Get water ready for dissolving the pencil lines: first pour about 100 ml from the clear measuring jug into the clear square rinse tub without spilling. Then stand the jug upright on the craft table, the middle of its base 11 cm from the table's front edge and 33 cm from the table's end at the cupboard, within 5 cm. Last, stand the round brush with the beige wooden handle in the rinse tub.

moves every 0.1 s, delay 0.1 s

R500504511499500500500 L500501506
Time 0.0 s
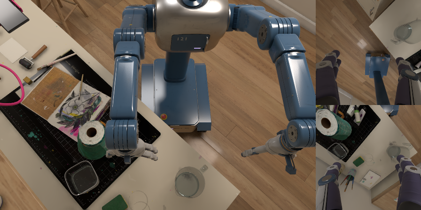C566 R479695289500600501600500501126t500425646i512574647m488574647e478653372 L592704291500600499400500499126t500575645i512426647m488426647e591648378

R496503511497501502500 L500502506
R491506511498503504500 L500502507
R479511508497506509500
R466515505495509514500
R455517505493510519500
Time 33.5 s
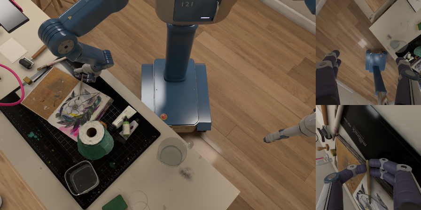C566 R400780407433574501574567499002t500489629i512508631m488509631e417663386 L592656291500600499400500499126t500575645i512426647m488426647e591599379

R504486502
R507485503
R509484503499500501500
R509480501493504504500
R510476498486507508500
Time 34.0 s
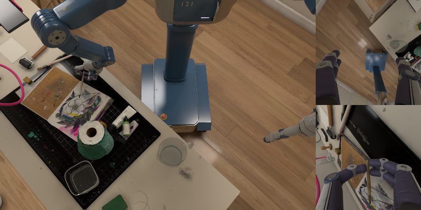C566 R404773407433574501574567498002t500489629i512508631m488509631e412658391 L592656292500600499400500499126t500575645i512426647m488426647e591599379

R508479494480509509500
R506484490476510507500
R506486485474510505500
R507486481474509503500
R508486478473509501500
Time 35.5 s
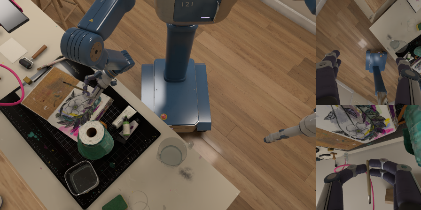C566 R418744366421545459538485409002t500489629i512508631m488509631e446645364 L592656291500600499400500499126t500575645i512426647m488426647e591599379

R501476467474510492500
R501475466474509492500
R500474466475509491500
R499474467475509490500
R498473467474509490500
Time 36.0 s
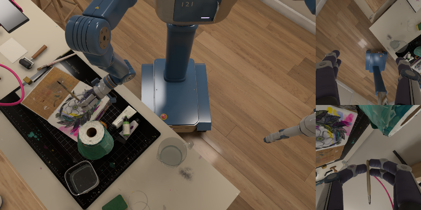C566 R419730346419536454516438423002t500489629i512508631m488509631e453630364 L592656291500600499400500499126t500575645i512426647m488426647e591599379

R498473467474509490500
R498473466475509490500
R498474466475508490500
R498474467475508489500
R497475467475507488500
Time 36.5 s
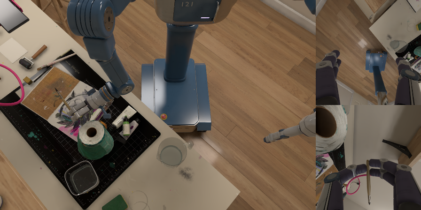C566 R419716326417529452490408462002t500489629i512508631m488509631e458618367 L592656291500600499400500499126t500575645i512426647m488426647e591599379

R497474466475506488500
R497474465474506488500
R497476465474506488500
R497477465475505488500
R497478464475505488500
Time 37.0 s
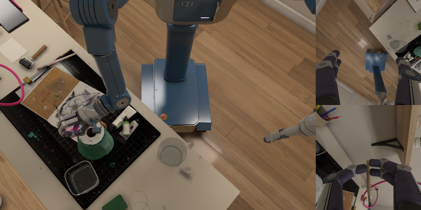C566 R418703307417525450466407510002t500489629i512508631m488509631e462612370 L592656291500600499400500499126t500575645i512426647m488426647e591599379

R497480464475504488500
R497482465474504488500
R498484463473503488500
R498488464475502488500
R498492465474502488500
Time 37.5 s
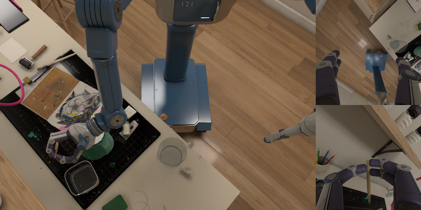C566 R417692285418518446449433554002t500489629i512508631m488509631e465614368 L592656291500600499400500499126t500575645i512426647m488426647e591599379

R498496466474501488500
R499502470476500489500
R500506474478500490500
R501506483483499493500
R500505492490499496500
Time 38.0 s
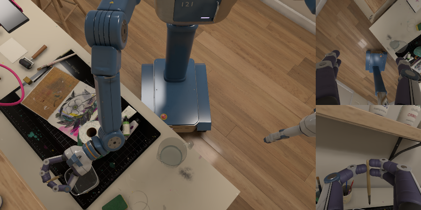C566 R416692265420510442441477577002t500489629i512508631m488509631e467627362 L592656291500600499400500499126t500575645i512426647m488426647e591599379

R499502499495500499500
hold
R499499505500500500500
hold
hold
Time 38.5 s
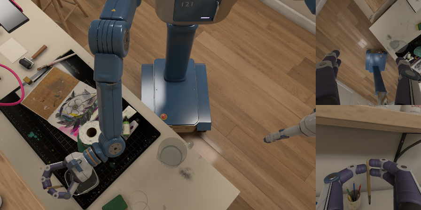C566 R417693262420507440440487579002t500489629i512508631m488509631e468631361 L592656291500600499400500499126t500575645i512426647m488426647e591599379

R499503504e503529494 L500513511e500536475
R499509504e503536494 L500519511e500543475
R499516504e503543494 L500527512e500549476
R500521504i500497498e504547494 L500533512e500552476
R500525503e504551493 L500536511e500551477
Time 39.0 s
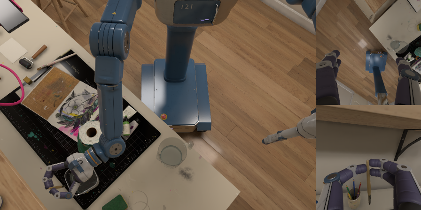C566 R417698262420507440440487579002t500489629i512508631m488509631e467636361 L592660291500600499400500499126t500575645i512426647m488426647e591603379

R499522504e503548494 L500532511e500550477
R499517504e503544495 L500526510502500500500e500549477
R499516504e503544495 L500525511e500550477
R499519504e503546495 L500527511e500551477
R499519504e503545495 L500527509e500551477
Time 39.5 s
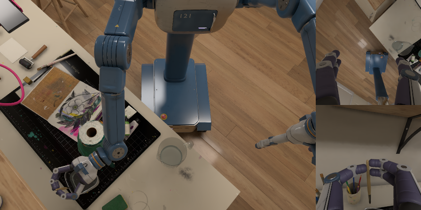C566 R417710262420507440440487579002t500489629i512508630m488509631e468648360 L592673291500600499400500499126t500575645i512426647m488426647e591614379

R499518504e503543495 L500525508e500549477
R499516503e503542495 L500523509e500547478
R499515504e503542495 L500522509501500500500e500548478
R499516504e503543495 L499523509e500550478
R499515504e503541496 L500521509e500551477
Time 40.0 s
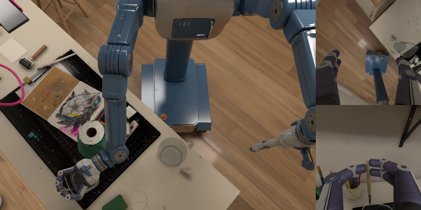C566 R417721262420507440440487579002t500489629i512508630m488509631e468659360 L592684291500600499400500499126t500575645i512426647m488426647e591625378

R500510504e503536496 L500516508e500547477
hold
hold
R499498504
hold
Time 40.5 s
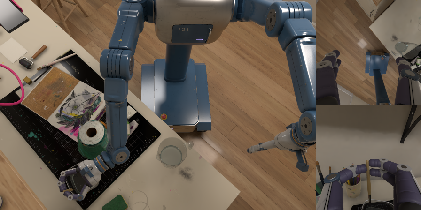C566 R417725262420507440440487579002t500489629i512508630m488509631e468664361 L592689291500600499400500499126t500575645i512426647m488426647e591632378

hold
R499503503
R499507503501500499500
R498514504
R497520504501501498500
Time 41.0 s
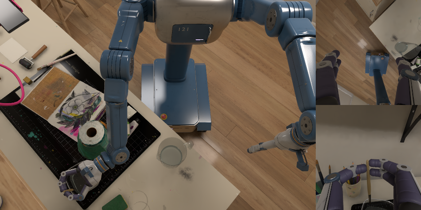C566 R417728262421508440439487578002t500489629i512508630m488509631e468667360 L592689291500600499400500499126t500575645i512426647m488426647e591632378

R497528503502501497500
R498531502503501497500
R498530503503501498500
R499525504502500499500
R499520505
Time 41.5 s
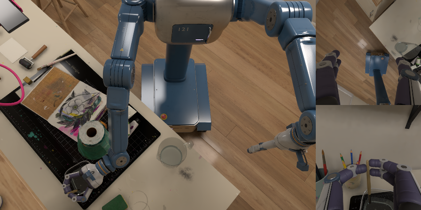C566 R416743261420514442440487579002t500489629i512508630m488509631e468677358 L592689291500600499400500499126t500575645i512426647m488426647e591632378

R499514505
R499509505
R500505506t500502499i500498499m500498499
R500502506t500501500i500499500m500499500
Rt500499500i500501500m500501500
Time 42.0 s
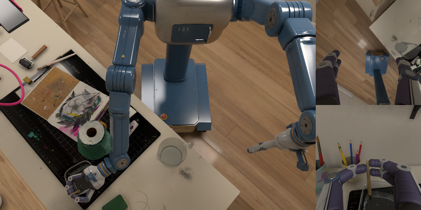C566 R415751261420515441440486579002t500489629i512508630m488509631e468685358 L592689291500600499400500499126t500575645i512426647m488426647e591632378

Rt500497500i500503500m500503500
Rt500495500i500505500m500505500
Rt500489500i500511499m500511499
Rt500492500i500509500m500509500
Rt500496500m500505500
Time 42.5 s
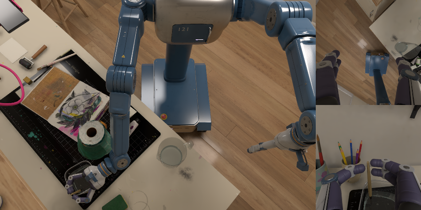C566 R416751261420515441440486579014t500483630i512514631m488515631e468685358 L592689291500600499400500499126t500575645i512426647m488426647e591632378

hold
hold
hold
hold
hold
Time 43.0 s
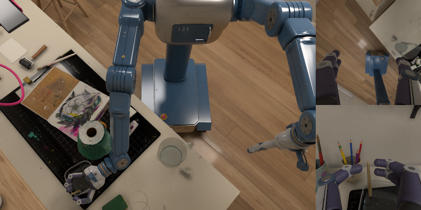C566 R416751261420515441440486579024t500479630i512519631m488520631e468685358 L592689291500600499400500499126t500575645i512426647m488426647e591632378

hold
hold
hold
R500497505
hold
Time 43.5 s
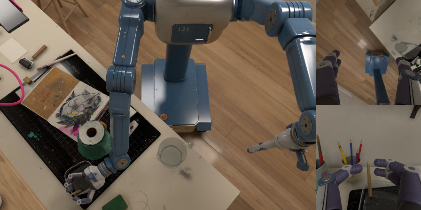C566 R416751261420515441440486579024t500479630i512519631m488520631e468685358 L592689291500600499400500499126t500575645i512426647m488426647e591632378

hold
hold
R503496508
R507493511
R512488514
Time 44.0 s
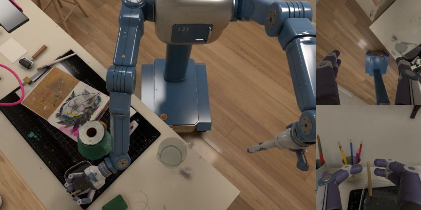C566 R416751261420515441440486578024t500479630i512519631m488520631e469685358 L592689291500600499400500499126t500575645i512426647m488426647e591632378

R517484517
R520476519
R521470519
R521465519
R522462518
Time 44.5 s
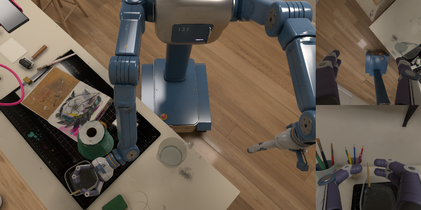C566 R426741268421515441439486578024t500479630i512520631m488520631e474669359 L592689291500600499400500499126t500575645i512426647m488426647e591632378

R520465516500500499500
R516470514
R511478511
R507487508
R503494504
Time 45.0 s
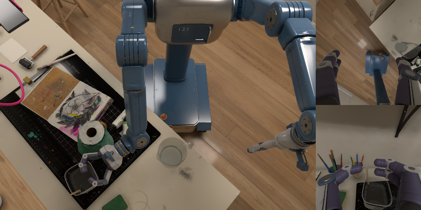C566 R436725276421516441439487578024t500479630i512520631m488520631e481651365 L592689292500600499400500499126t500575645i512426647m488426647e591632378

hold
hold
hold
hold
hold
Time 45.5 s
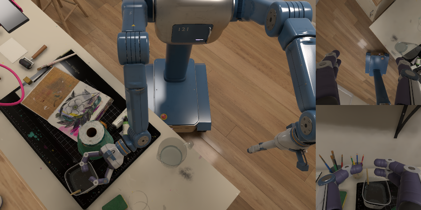C566 R436724276421516441439487578024t500479630i512520631m488520631e482650365 L592689291500600499400500499126t500575645i512426647m488426647e591632378

hold
hold
hold
hold
hold
